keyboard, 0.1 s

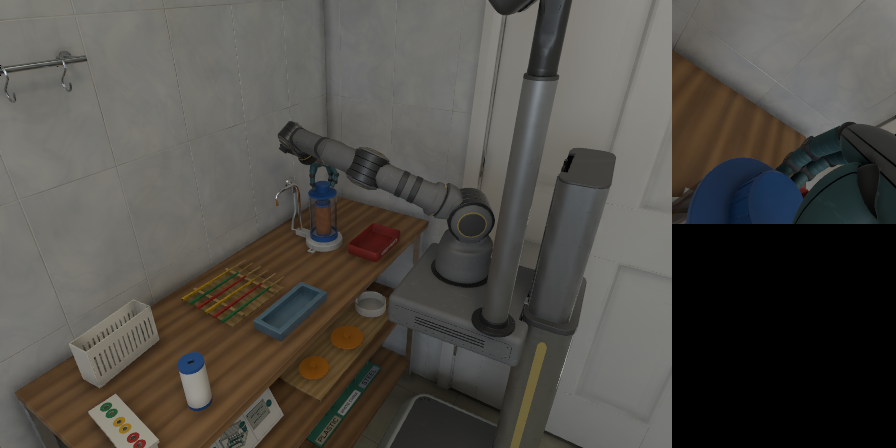R -54 572 1302, -1 100 0, 83 0 56, 49, tips 12 9 105, 18 70 105, 3 73 105. Base. Camera 783, -1 48 88, 100 2 0

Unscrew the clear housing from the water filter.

> q1 x21 thumb 0 6 -1 index 0 -4 0 middle 0 -2 0
